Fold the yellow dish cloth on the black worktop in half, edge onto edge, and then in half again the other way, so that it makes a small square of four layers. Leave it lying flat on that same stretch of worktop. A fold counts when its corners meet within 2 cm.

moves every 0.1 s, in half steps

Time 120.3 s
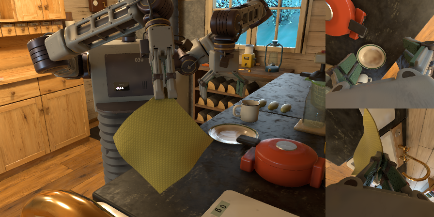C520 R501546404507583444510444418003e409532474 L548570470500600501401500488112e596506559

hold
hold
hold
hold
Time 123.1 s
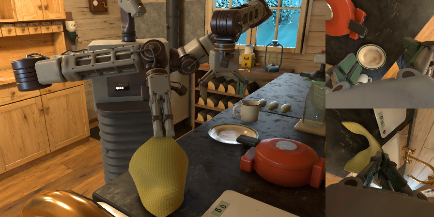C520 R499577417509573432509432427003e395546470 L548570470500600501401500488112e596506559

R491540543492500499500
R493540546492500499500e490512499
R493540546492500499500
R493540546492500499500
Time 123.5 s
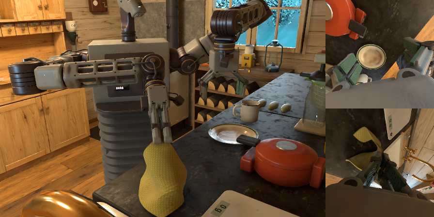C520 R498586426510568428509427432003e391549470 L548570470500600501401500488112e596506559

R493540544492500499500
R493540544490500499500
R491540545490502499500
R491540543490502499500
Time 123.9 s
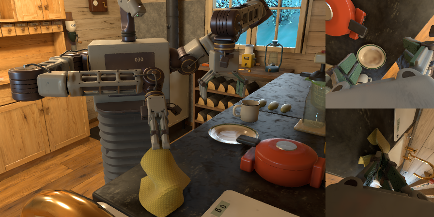C520 R496596436510563423508422438003e390554470 L548570470500600501401500488112e596506559

R493538542490500499500
R493538542490500499500
R493536544490500499500e510512499
R493540550488500499500
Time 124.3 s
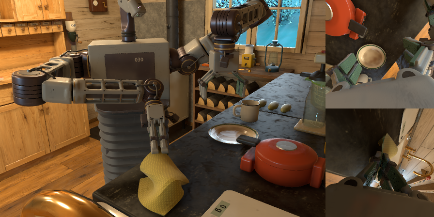C520 R495605445511556418507417444003e392557470 L548571470500600501401500488112e596506558

R492546558484500499500
R490544557484500497500
R491532549488500497500
R494516534492500499500
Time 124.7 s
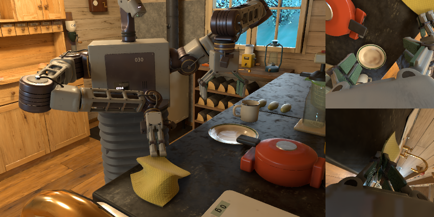C520 R494613456512548413506412453003e396562470 L548570470500600501401500488112e596506559

R497504514
hold
hold
R498496504
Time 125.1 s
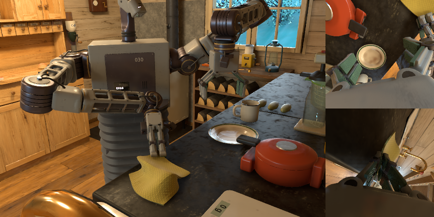C520 R494614457512547412506412454003e397563470 L548570470500600501401500488112e596506558

R499494512
R502490524502500500500
R505488536e518498499
R505488542e524496500
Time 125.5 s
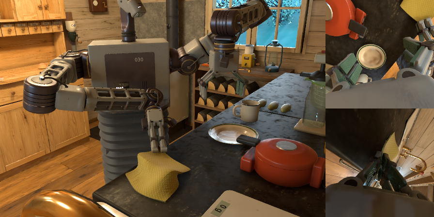C520 R495612463512548413506412453003e399563470 L548570470500600501401500488112e596506558

R505488544
R507492547502500500500
R507494547
R507496543502500500500
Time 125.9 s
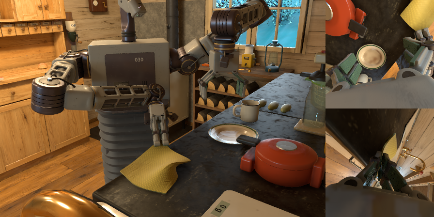C520 R497611473512549414506413452003e405564470 L548570470500600501401500488112e596506558

R505498536
R502500528
hold
R500498506502500500500
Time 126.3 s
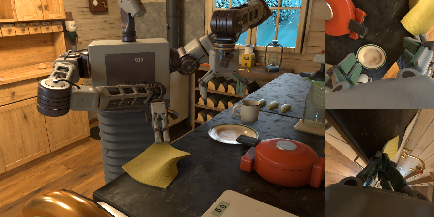C520 R498611477512550414506413451003e409566471 L548570470500600501401500488112e596506558

R498498502
hold
hold
hold
hold
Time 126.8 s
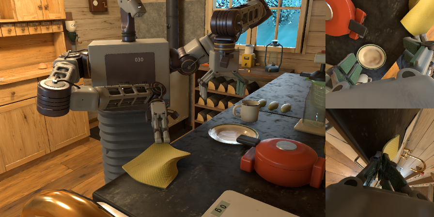C520 R497611477512550414506414450003e409567471 L548570470500600501401500488112e596506558

R498476498e496484498
R499454492e494456496
R501438488e498426498 Le498498496
R503430484e500408502
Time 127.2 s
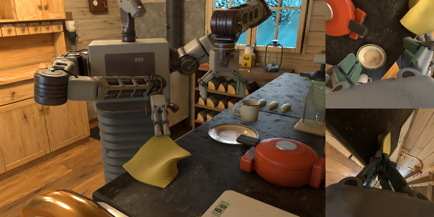C520 R498602475512550414506413450003e408557470 L548570470500600501401500488112e596506558

R505426482e494400506
R508430478e493404512
R507442480e495424514
R505456484e493454510
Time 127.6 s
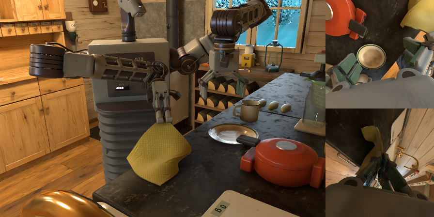C520 R500588470512550414507414450003e408537472 L548570470500600501401500488112e596506558

R503474492
hold
R498496500498500500500
R498498502
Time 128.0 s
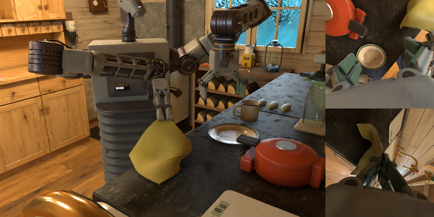C520 R500586469512550414507413450003e407535473 L548570470500600501401500488112e596506558

hold
hold
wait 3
R498492500502500500500
R496466496516500501500
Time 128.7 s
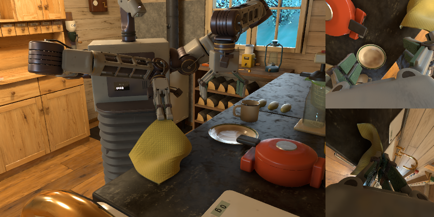C520 R500585469511552415507415449003e407535473 L548570470500600501401500488112e596506558

R495436490530502502500
R493426483536502503500
R493428479536502501500
R494432476534504500500e478484504
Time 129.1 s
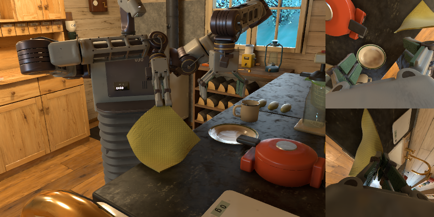C520 R499570465509573432507432427003e399534473 L548570470500600501401500488112e596506558

R494434472534506500500e481464511
R492438469534508498500e487472509
R488442465534510496500e494490504
R487450461532512496500e502494502
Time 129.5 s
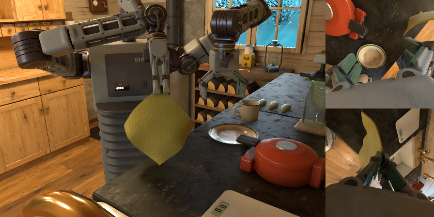C520 R498558457506588453501453412003e396528475 L548570470500600501401500488112e596506559

R487452457532514496500e503476508
R487454457530516496500e509476509
R487456457526520496500e518488505
R489468457522524496500e520486505
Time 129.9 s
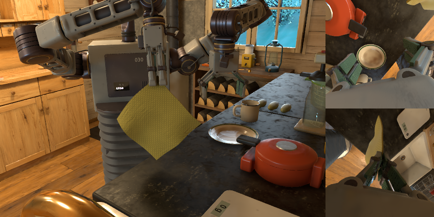C520 R495549447503597474487475404003e398524476 L548571470500600501401500488112e596506559

R489474457518530495500e519478509
R491480461512532495500e520484507
R492486467508534495500e518494503
R494488472506536494500
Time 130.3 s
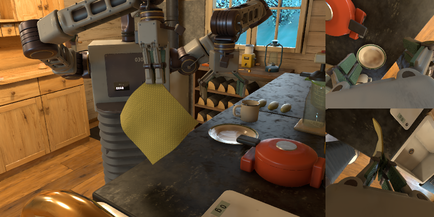C520 R494545438502599484463485408003e402521478 L548570470500600501401500488112e596506559

R496490476504536494500
R496494478504534494500
R493492479504536494500
R495492482504536494500
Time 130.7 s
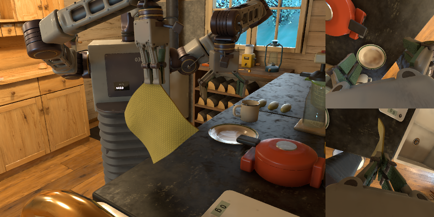C520 R494544433502599487439491422003e405521478 L548570470500600501401500488112e596506559

R495494484504536496500
R495494484502534496500
R495494484502536496500
R497494486502536496500e520494505
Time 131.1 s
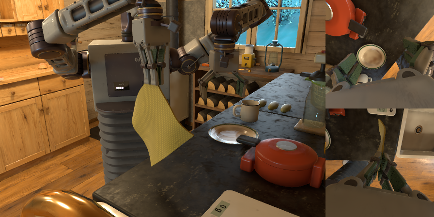C520 R493544428501599490419495441003e408521478 L548570470500600501401500488112e596506559

R497494488502536496500
R497494488502536496500
R497494486502536496500
R497496486500536496500
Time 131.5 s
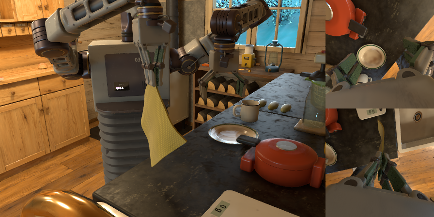C520 R493543425501600491407498462003e411520479 L548570470500600501401500488112e596506559

R497496486500534496500
R497496486500536496500
R497496486500536496500
R499496486500536498500
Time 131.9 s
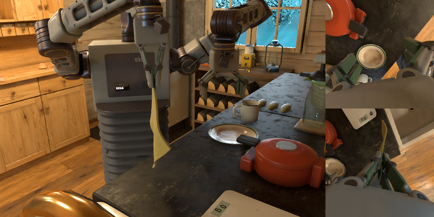C520 R493543421501600491400501492003e413520479 L548570470500600501401500488112e596506559

R501498486500536498500e528496508
R501498484500536496500
R499496484498536496500
R499498486498536496500
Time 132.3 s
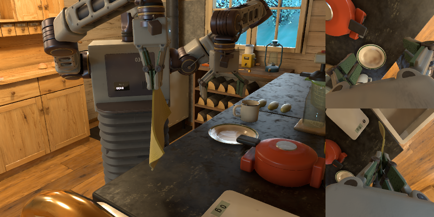C520 R494543417501600491402503520003e418519481 L548570470500600501401500488112e596506559

R501498486498536496500
R501498486500536496500
R501498486498534496500
R501498488498534496500
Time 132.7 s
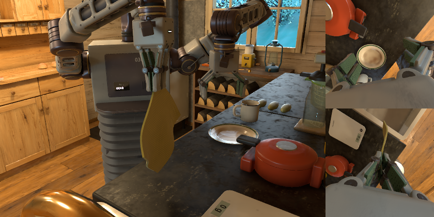C520 R495543413501599490411506546003e422520481 L548570470500600501401500488112e596506559

R501498488498536496500
R501498488496536496500
R503500488496536494500
R503500488496536494500
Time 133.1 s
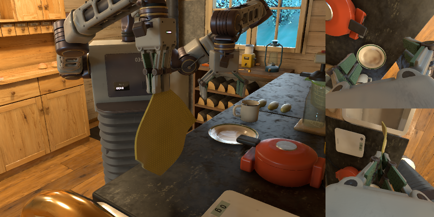C520 R496544410502599488428510569003e426521482 L548570470500600501401500488112e596506559

R503500488496536494500
R505500488496534496500
R503500488496534494500
R505500490496536494500
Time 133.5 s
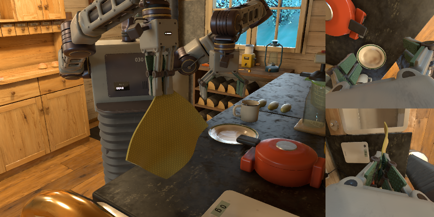C520 R498544406502599485449514585003e431522484 L548570470500600501401500488112e596506559

R503500490496536494500
R505502492496534494500
R505502492494534494500
R503502492495536492500
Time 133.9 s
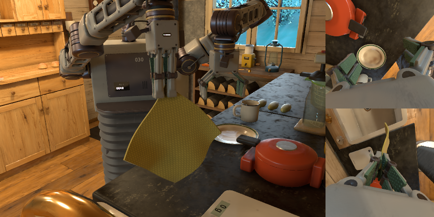C520 R500545403502598481475519595003e437523486 L548570470500600501401500488112e596506559

R502502494495532492500
R500500498496520496500
hold
hold
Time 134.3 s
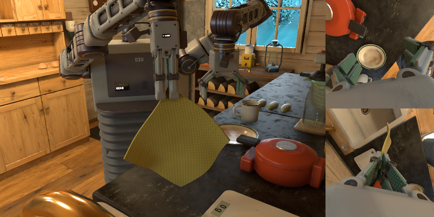C520 R501545402502598479487521597003e441524488 L548570470500600501401500488112e596506559

hold
hold
hold
hold
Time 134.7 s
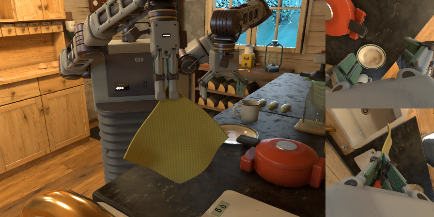C520 R501545402502598479487521597003e440524488 L548570470500600501401500488112e596506559

R493500508
hold
hold
hold
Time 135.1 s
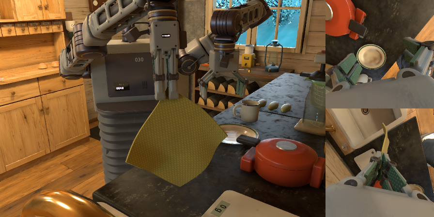C520 R501545402502598479487521597003e440524488 L548570470500600501401500488112e596506559

hold
hold
hold
hold
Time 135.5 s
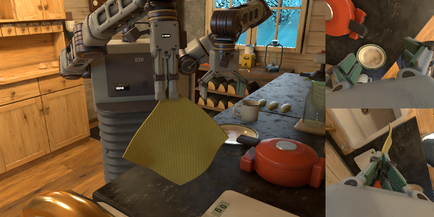C520 R501545402502598479487521597003e440524488 L548570470500600501401500488112e596506559

hold
hold
hold
hold
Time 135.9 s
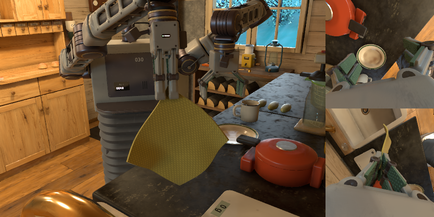C520 R501545402502598479487521597003e440524488 L548570470500600501401500488112e596506559

hold
hold
hold
hold
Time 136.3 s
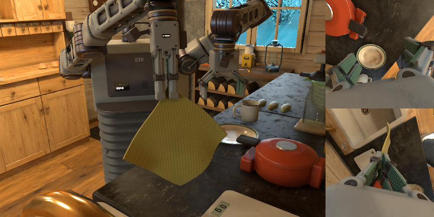C520 R501545402502598479487521597003e440524488 L548570470500600501401500488112e596506559

hold
hold
hold
hold
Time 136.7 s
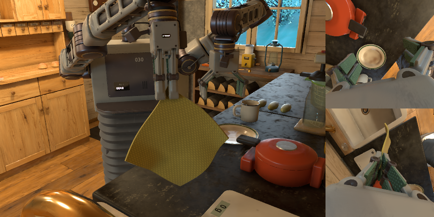C520 R501545402502598479487521597003e440524488 L548570470500600501401500488112e596506559

hold
hold
hold
hold
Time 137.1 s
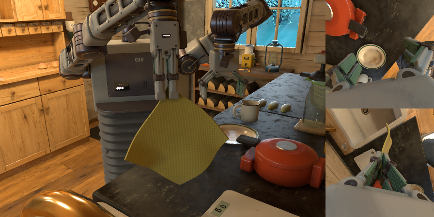C520 R501545402502598479487521597003e440524488 L548570470500600501401500488112e596506559

hold
hold
hold
hold
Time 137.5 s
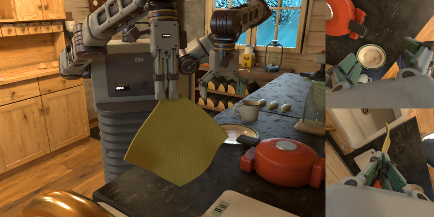C520 R501545402502598479487521597003e440524488 L548570470500600501401500488112e596506559

hold
hold
hold
hold
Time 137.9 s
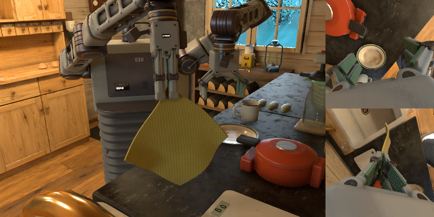C520 R501545402502598479487521597003e440524488 L548570470500600501401500488112e596506559

hold
hold
hold
hold
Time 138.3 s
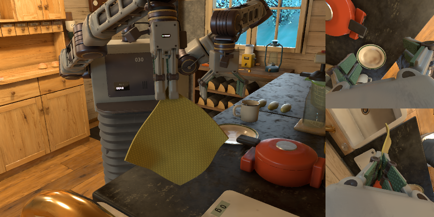C520 R501545402502598479487521597003e440524488 L548570470500600501401500488112e596506559

hold
hold
hold
hold
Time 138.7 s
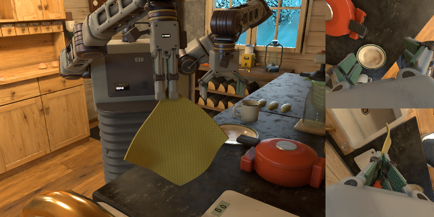C520 R501545402502598479487521597003e440524488 L548570470500600501401500488112e596506559

hold
hold
hold
hold
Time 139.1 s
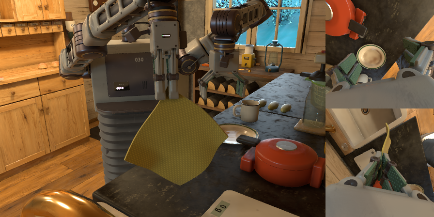C520 R501545402502598479487521597003e440524488 L548570470500600501401500488112e596506559

hold
hold
hold
R488512501498504498500
R484524499496508498500e450500470
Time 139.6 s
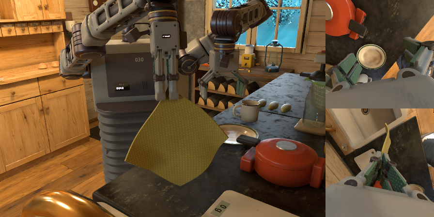C520 R501546401502598478488522597003e436524486 L548570470500600501401500488112e596506559

R476534492496510498500e458502475
R477536488496514498500e471512480
R482538493498512498500e479518483
R492536499
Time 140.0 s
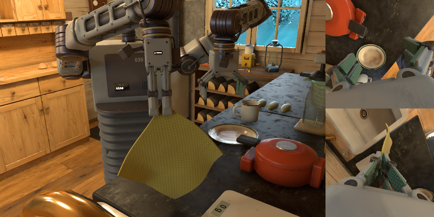C520 R497555399501597476497524597003e426525481 L548570470500600501401500488112e596506559

R497534514500502500500
R496536530
R495540544
R492544552
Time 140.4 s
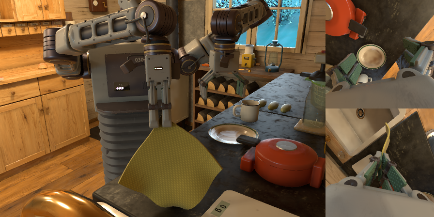C520 R497564404501597475498525597003e416527477 L548570470500600501401500488112e596506559

R494550560
R495560568e455512489
R497568574e461510491
R497570578498500500500
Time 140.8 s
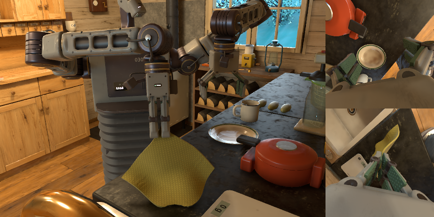C520 R496577418501597475497525597003e404529475 L548570470500600501401500488112e596506559

R495562570494500500500
R495538546494500500500
R496518526496500500500
R497512520496500500500
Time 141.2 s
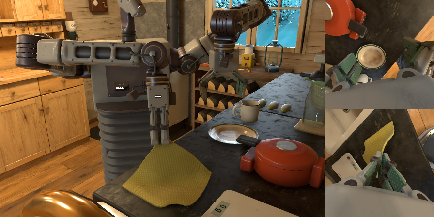C520 R496587429501595470497530595003e398530474 L548570470500600501401500488112e596506559

R499514518496500500500
R501514520496498502500e501528492
R500514522496498502500e497572482
R497514520494500500500e498606478
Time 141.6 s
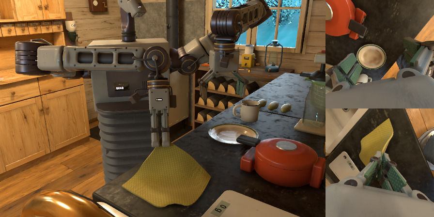C520 R497591433501595467496533594003e397538472 L548570470500600501401500488112e596506559

R497514518494500500500e501612484
R497514518494502500500e509614491
R496518526490502501500e516614499
R496524534484500501500e516612507
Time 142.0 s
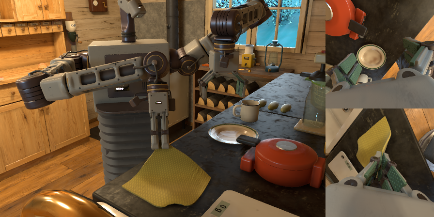C520 R496595437501593463497537593003e397563470 L548570470500600501401500488112e596506559

R497528540482500501500e513606515
R497530540482502499500e513596519
R497528538480500499500e513582521
R497528540480500501500e510574523
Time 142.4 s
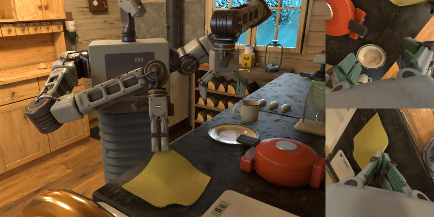C520 R496602445502587450498550587003e399584474 L548571470500600501401500488112e596506559

R499526540480500501500e510566525
R499526540480500501500e508560527
R497524538478500500500e504552524
R497518536478500500500e504546522
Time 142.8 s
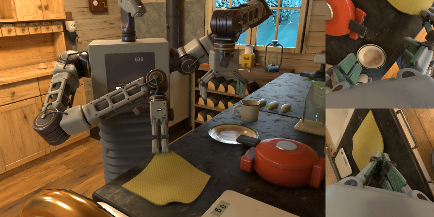C520 R496608454502578437498563578003e401597479 L548570470500600501401500488112e596506558

R496518534480500501500e504542522
R498516534480500499500e502540524
R498516534476500498500e502536524
R497516536472500500500e504546532
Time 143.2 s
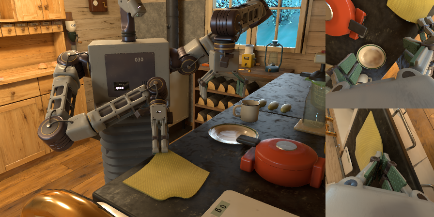C520 R495612461502567425498575567003e401606485 L548570470500600501401500488112e596506558

R498512532474500500500e505556540
R499504520486500499500e504538528
hold
hold
